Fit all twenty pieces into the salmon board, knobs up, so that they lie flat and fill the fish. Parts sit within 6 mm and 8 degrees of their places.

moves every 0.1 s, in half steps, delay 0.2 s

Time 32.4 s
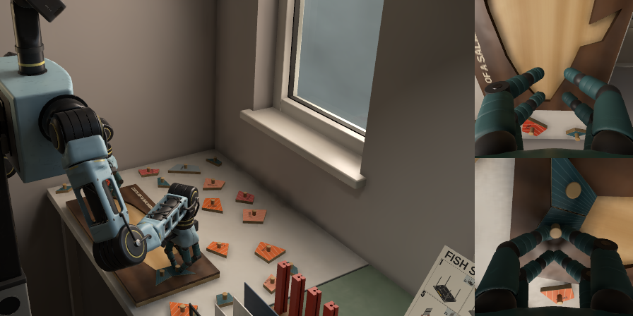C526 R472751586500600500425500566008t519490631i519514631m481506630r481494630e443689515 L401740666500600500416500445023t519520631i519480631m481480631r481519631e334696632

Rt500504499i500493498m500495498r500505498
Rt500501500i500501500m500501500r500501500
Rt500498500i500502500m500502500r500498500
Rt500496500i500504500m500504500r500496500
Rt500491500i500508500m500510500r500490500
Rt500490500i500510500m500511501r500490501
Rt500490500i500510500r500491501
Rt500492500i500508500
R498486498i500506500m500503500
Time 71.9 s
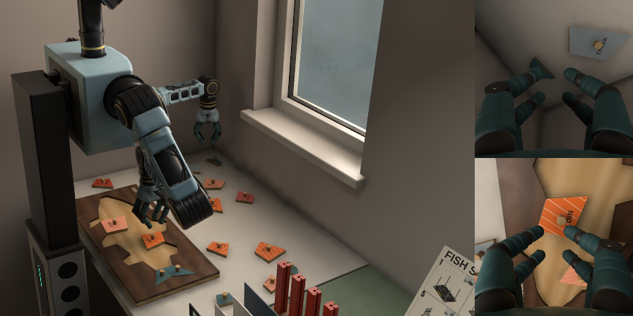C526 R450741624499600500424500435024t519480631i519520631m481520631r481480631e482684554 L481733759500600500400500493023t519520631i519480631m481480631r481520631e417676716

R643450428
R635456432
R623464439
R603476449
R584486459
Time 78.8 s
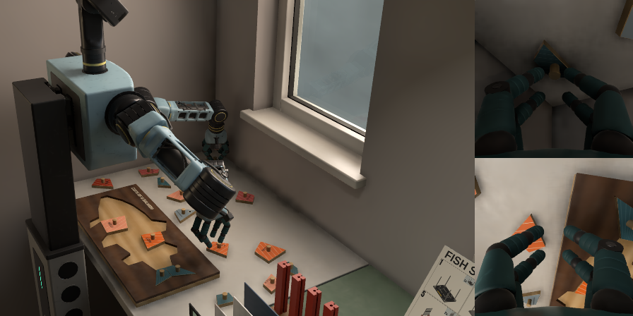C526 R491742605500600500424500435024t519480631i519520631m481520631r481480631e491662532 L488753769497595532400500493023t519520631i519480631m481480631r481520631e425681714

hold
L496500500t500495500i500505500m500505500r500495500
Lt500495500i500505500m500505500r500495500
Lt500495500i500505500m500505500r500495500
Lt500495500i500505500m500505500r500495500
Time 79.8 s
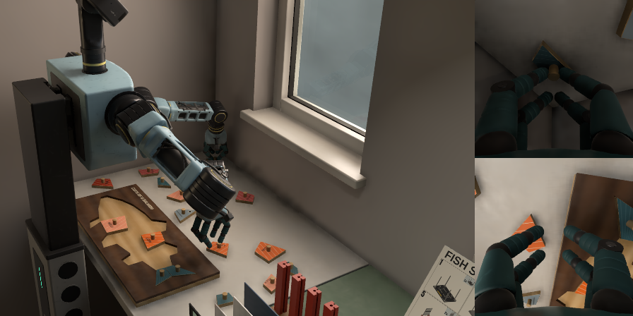C526 R491742605500600500424500435024t519480631i519520631m481520631r481480631e491662532 L488753769497595532400500493011t519513631i519486631m481492631r481507631e426681714

Lt500493497i500511496m500509495r500491495
L496496498t500491497i500514495m500512494r500488494
L496488498i500513495
L492480496
L480482490
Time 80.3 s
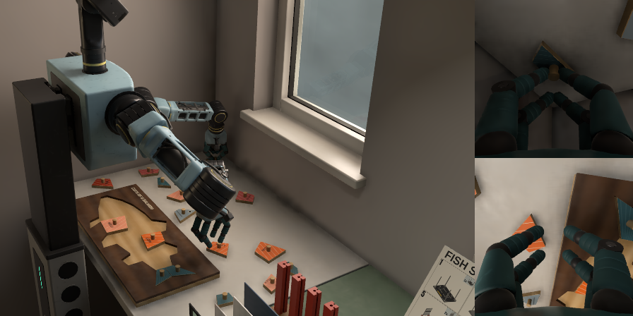C526 R491742605500600500424500435024t519480631i519520631m481520631r481480631e491662532 L488753769498595532400500493008t519512630i519488631m481494630r481506630e425681714

L466488482t500494498i500510496m500508496r500492496
L454496475i500509497m500507497r500493497
L450500473i500510496m500508496r500492496
L460506476t500493497i500512495m500510495r500490495
L472512484500500500500t500492497i500513495
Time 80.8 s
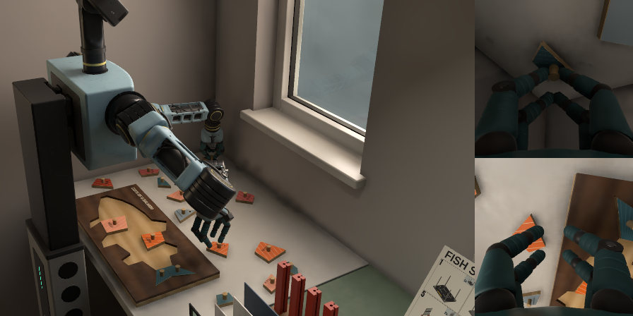C526 R490742605500600500424500435024t519480631i519520631m481520631r481480631e491662532 L482751766498595532400500493008t519512631i519488631m481494630r481506630e416690713

L486514492
L494512498t500495498i500508497m500506497r500494497
L496508500t500498499i500503499m500502499r500498499
L498504500t500501500i500499500m500499500r500501500
Lt500503500i500497500m500497500r500503500
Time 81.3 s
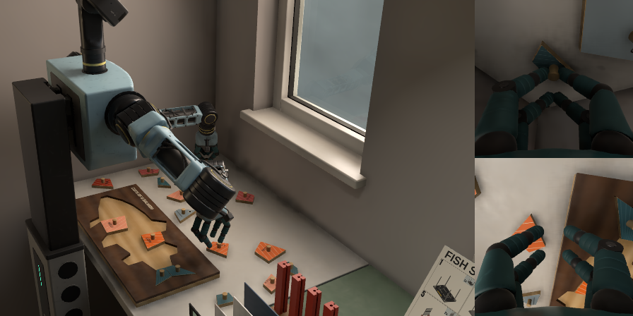C526 R491742605500600500424500435024t519480631i519520631m481520631r481480631e491662532 L479753764498595532400500493008t519512631i519487631m481494630r481506630e412693712

L498500498t500505500i500495500m500495500r500505500
Lt500509500i500491500m500489500r500511500
Lt500505500i500491500
Lm500492501r500508501
L498496500i500495500
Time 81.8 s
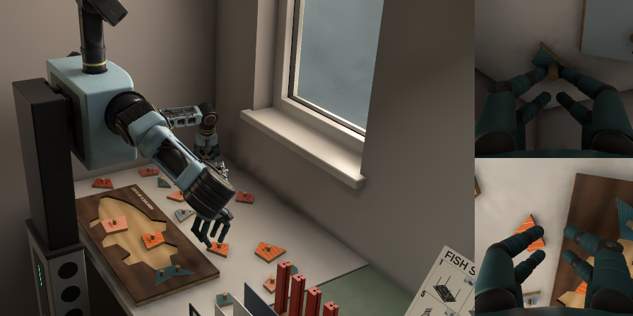C526 R490742605500600500424500435024t519480631i519520631m481520631r481480631e491662532 L479753764498595532400500493024t519520631i519480631m481485630r481515630e412693712

L496486502492500500500
L496474502484500498500i500501500
L496468506472500498500i500504500m500499500r500501500
L498470506462500496500
L498478508456500497500i500503500
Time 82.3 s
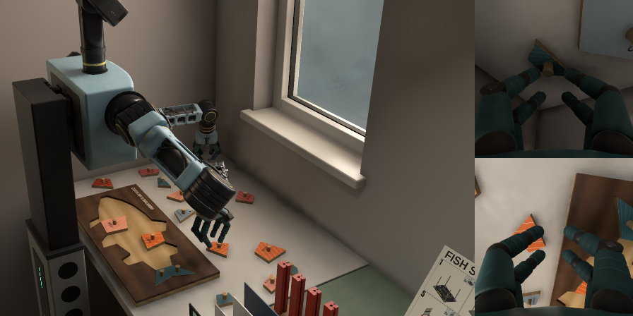C526 R490742605500600500424500435024t519480631i519520631m481520631r481480631e491662532 L479751764498597526400500493026t519520631i519477631m481481631r481519631e413692713

L498484506456500497500
L498490504466500498500
L498494500480500498500
hold
hold
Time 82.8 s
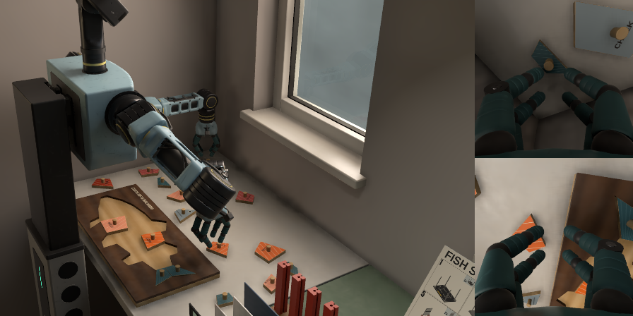C526 R491742605500600500424500435024t519480631i519520631m481520631r481480631e491662532 L479748765500600501400500493024t519520631i519480631m481480631r481519631e418684718

hold
L496484498500490500500
L494472498500476500500
L494472494500458500500
L492482492500442500500
L490492488500428500500
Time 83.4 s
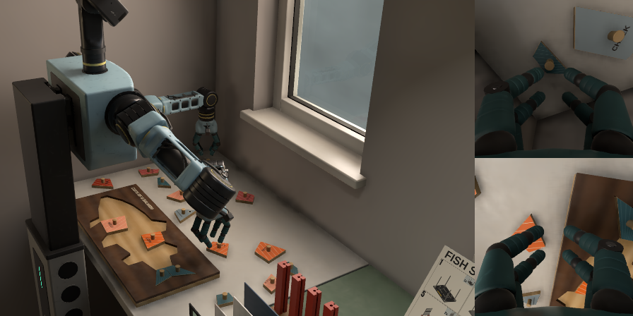C526 R490742605500600500424500435024t519480631i519520631m481520631r481480631e491662532 L479746764500600500401500486024t519520631i519480631m481480631r481519631e418684718

L490498486500418500500
L490498482500412500500
L492498480500410500500
L492500480500408500500
L494500478500410500500
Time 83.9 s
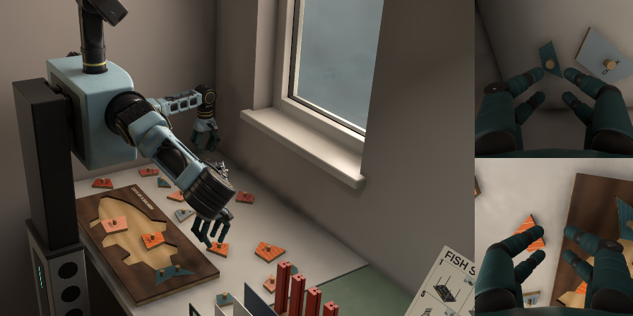C526 R490742605500600500424500435024t519480631i519520631m481520631r481480631e491662532 L478744762500600500420500440024t519520631i519480631m481480631r481519631e417688714

L496500478500414500500
L498498480500422500500
L498500482500434500500
L498500486500446500500
L498498490500462500500
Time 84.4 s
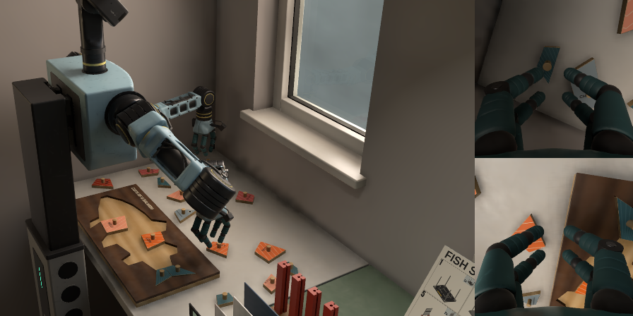C526 R490742605500600500424500435024t519480631i519520631m481520631r481480631e491662532 L477744758500600500467500406024t519520631i519480631m481480631r481519631e417691709

L498498494500474500500
hold
hold
hold
hold
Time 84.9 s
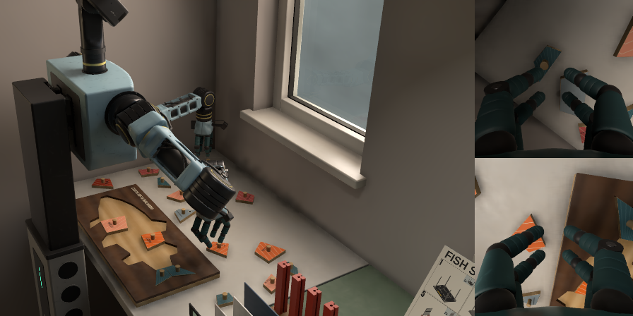C526 R490742605500600500424500435024t519480631i519520631m481520631r481480631e491662532 L477744756500600500489500401024t519520631i519480631m481480631r481519631e418692708

L498498500
R498488500e500492502 L498488500e504486502
R498472500e500476502 L498472500e504468500
R498452500e500456502 L498452500e504452500
R496440500e502446502 L498440498e504442502
R496438500e502444502 L496438498e502440502
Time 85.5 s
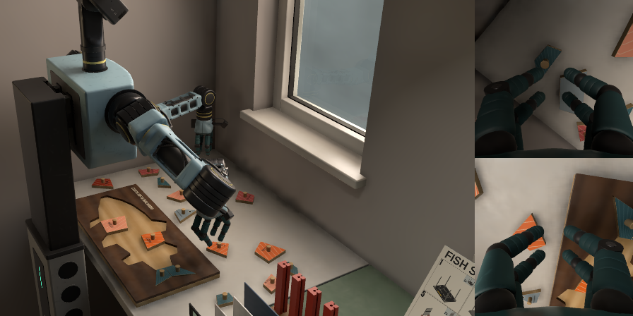C526 R491739605500600500424500435024t519480631i519520631m481520631r481480631e491659532 L477741757500600500489500401024t519520631i519480631m481480631r481519631e418689707

R498448500e502450502 L496448498e502442502
R498468500 L496466500
L498484500
hold
hold
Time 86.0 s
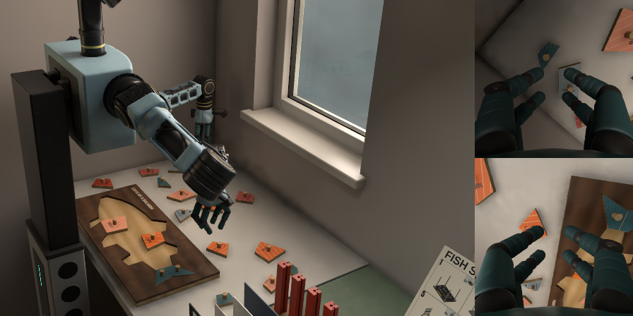C526 R490730605500600500424500435024t519480631i519520631m481520631r481480631e491650532 L477732756500600500489500401024t519520631i519480631m481480631r481519631e418680707

hold
L494522504
L490548510
L486576516500498500500
R498498500 L484588518
L486572516
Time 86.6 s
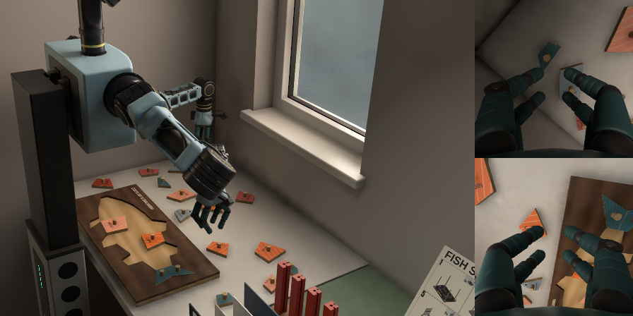C526 R490730605500600501424500435024t519480631i519520631m481520631r481480631e491650532 L477738758500600500490500401024t519520631i519480631m481480631r481519631e418679708

L488548512500500500500
L492522508
L494508504
hold
hold
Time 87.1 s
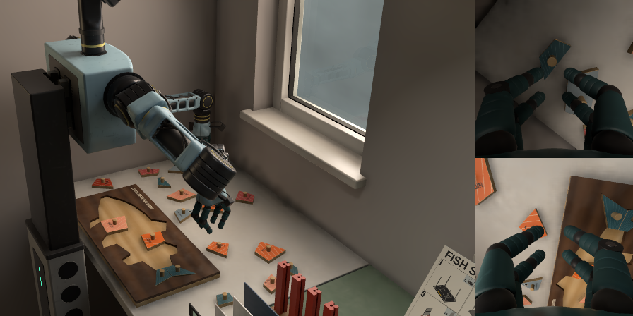C526 R490730605500600500424500435024t519480631i519520631m481520631r481480631e491650532 L475748760500600499490499400024t519520631i519480631m481480631r481519631e419677711

hold
L504502502
L510506502
L510518502
L506528500
L502534500
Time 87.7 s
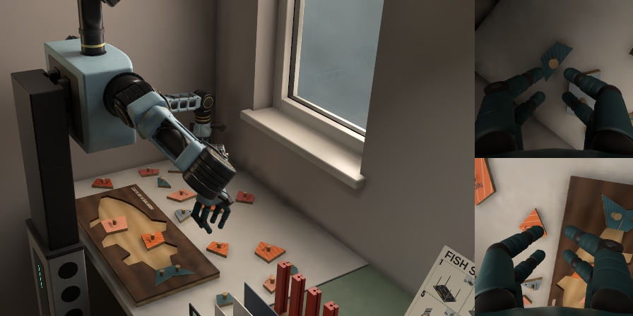C526 R490730605500600500424500435024t519480631i519520631m481520631r481480631e491650532 L476749761500600500490500400024t519520631i519480631m481480631r481519631e420675712

L500532500t500496500i500505500m500505500r500495500
L498522498
Lt500496500m500505500r500495500
Lt500496500i500505500m500505500r500495500
Lt500496500i500505500m500505500r500495500
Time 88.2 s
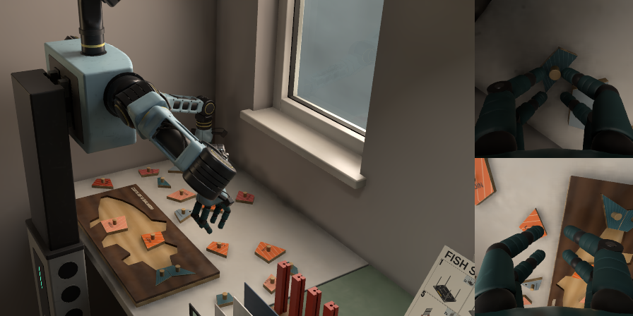C526 R490730605500600500424500435024t519480631i519520631m481520631r481480631e491650532 L477755761500600500490500400016t519516631i519484631m481485631r481515631e423670714

Lt500496500m500505500r500495500
Lt500500501i500500501m500505500r500495500
Lt500501500i500499500m500505500r500495500
Lm500505500r500495500
Lt500497499i500504499m500502499r500498499
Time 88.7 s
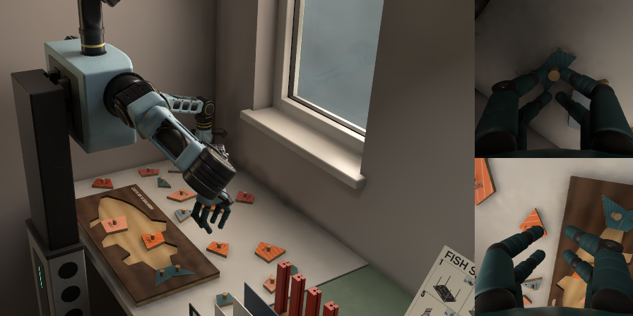C526 R490730605500600500424500435024t519480631i519520631m481520631r481480631e491650532 L477755761500600500490500400011t519514632i519486632m481491631r481509631e423670714

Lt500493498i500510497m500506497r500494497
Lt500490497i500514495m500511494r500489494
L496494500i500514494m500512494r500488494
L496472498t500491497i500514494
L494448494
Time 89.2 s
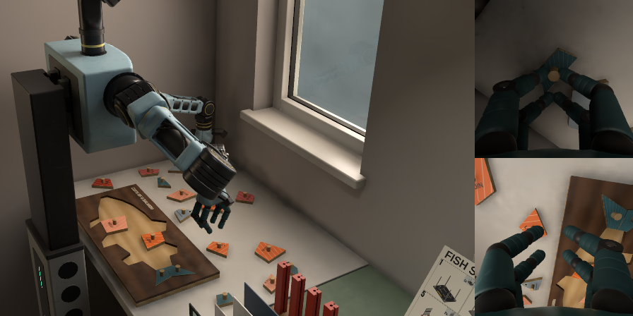C526 R490730605500600500424500435024t519480631i519520631m481520631r481480631e491650532 L477755761500600500490500400007t519512631i519488631m481494630r481506630e423670714

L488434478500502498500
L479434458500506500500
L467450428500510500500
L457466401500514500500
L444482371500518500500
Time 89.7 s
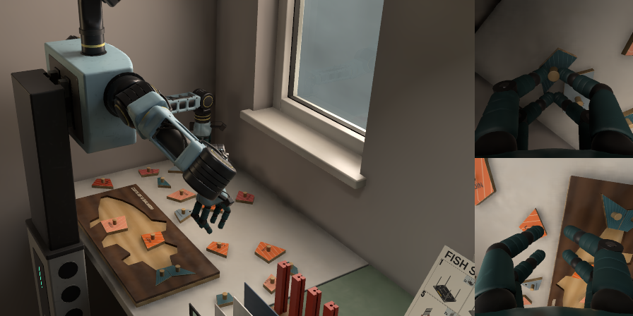C526 R490730605500600500424500435024t519480631i519520631m481520631r481480631e491650532 L475744756500600500488500401007t519511631i519488631m481494630r481506630e416681706

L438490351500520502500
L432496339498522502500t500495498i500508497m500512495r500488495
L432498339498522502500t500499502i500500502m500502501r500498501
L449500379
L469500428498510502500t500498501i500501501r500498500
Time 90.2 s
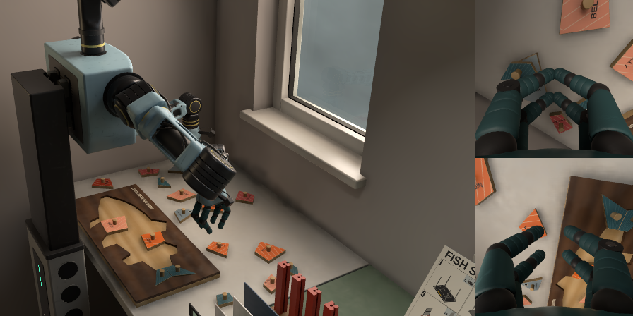C526 R490730605500600500424500435024t519480631i519520631m481520631r481480631e491650532 L464742728501600501475501403000t519507630i519494629m481494631r481506631e399695686

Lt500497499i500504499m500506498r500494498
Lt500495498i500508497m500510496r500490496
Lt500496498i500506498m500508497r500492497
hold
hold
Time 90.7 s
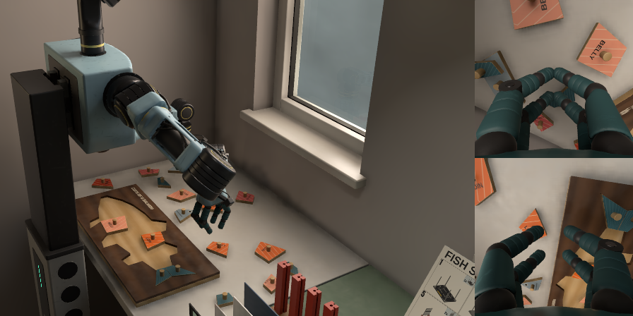C526 R491730605500600500424500435024t519480631i519520631m481520631r481480631e491650532 L460742719500600500471500404000t519506631i519494631m481494632r481506632e395696680

L496494500t500498499i500504498m500506497r500494497
L498490500t500503499i500499499m500500498r500500498
L498486500t500510500i500491500m500491499r500509499
L498486500t500513500i500487500m500486499r500514499
L498488500i500488500
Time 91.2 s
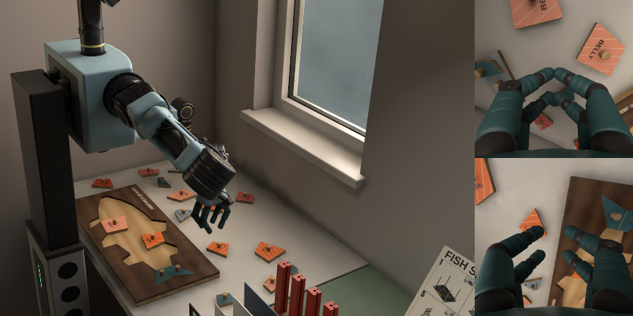C526 R490730605500600500424500435024t519480631i519520631m481520631r481480631e491650532 L460741719500600500471500404001t519509631i519492631m481492631r481508631e395696680

Lr500508500
hold
Li500499500m500499500r500501500
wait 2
L504516520500494500500
L513532544500488500500
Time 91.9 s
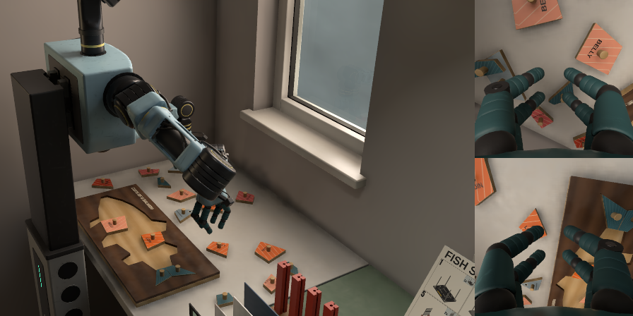C526 R490730605500600500424500435024t519480631i519520631m481520631r481480631e491650532 L460739719500600500471500404023t519520631i519480631m481480631r481520631e395696680

L525532578500478500500
L535520604500470498500
L541508622500464498500
L546500625500462498500
L541498612500464498500
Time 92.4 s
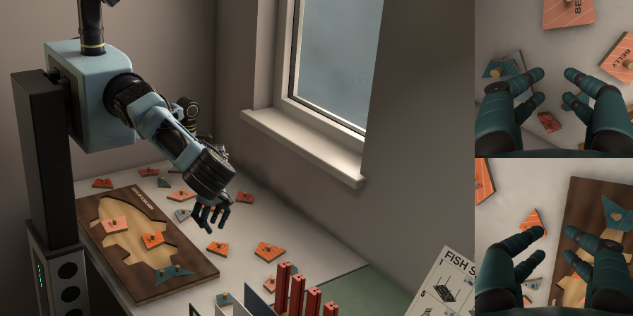C526 R490730605500600501424500435024t519480631i519520631m481520631r481480631e491650532 L465744733499600500484500401023t519520631i519480631m481480631r481520631e404693689

L533496592502470498500
L523496566502478498500
L515496546502486498500
L506496526
hold
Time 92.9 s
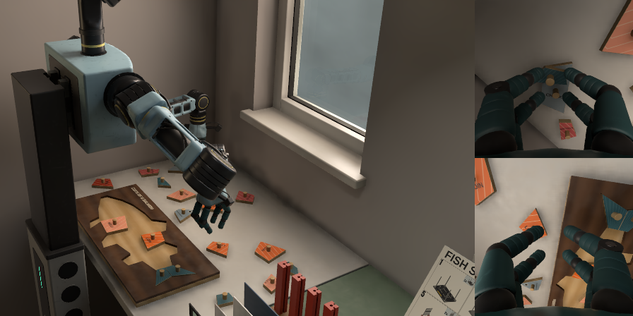C526 R490730605500600500424500435024t519480631i519520631m481520631r481480631e491650532 L472744751500600499504499400023t519520631i519480631m481480631r481520631e414685701

hold
hold
hold
L498500500 B500499500
B500491500
B500478500
